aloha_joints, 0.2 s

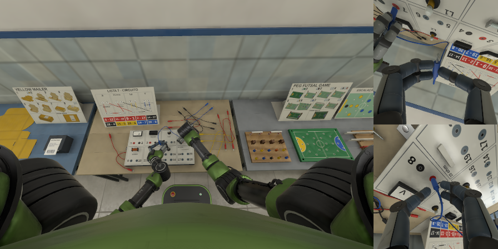R joints -33 6 76 -23 -63 -101, 472 33 79, -6 31 -95, -82 53 22, 18, tips 0 -18 146, 12 17 147, -12 17 146. L joints -34 -27 97 -66 -66 5, 425 169 143, 90 -10 -43, -1 97 -25, 6, tips 0 12 128, 12 -11 130, -12 -11 130. Torso joints 816. Base. Head 0 62. Camera 96 0 1004, 47 0 -88, 0 -100 0
[-0.600, -0.464, 1.689, -1.155, -1.158, 0.086, 0.05, 0.000, 0.012, 0.128, 0.012, -0.011, 0.130, -0.012, -0.011, 0.130, -0.572, 0.111, 1.323, -0.408, -1.092, -1.758, 0.14, 0.000, -0.018, 0.146, 0.012, 0.017, 0.147, -0.012, 0.017, 0.146, 0.816, 0.000, 0.000, 0.000, 0.000, 1.082]

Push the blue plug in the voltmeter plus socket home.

[-0.601, -0.464, 1.687, -1.155, -1.158, 0.087, 0.00, 0.000, 0.008, 0.125, 0.012, -0.007, 0.128, -0.012, -0.007, 0.128, -0.572, 0.102, 1.361, -0.401, -1.119, -1.772, 0.16, 0.000, -0.020, 0.145, 0.012, 0.017, 0.147, -0.012, 0.017, 0.146, 0.816, 0.000, 0.000, 0.000, -0.001, 1.082]
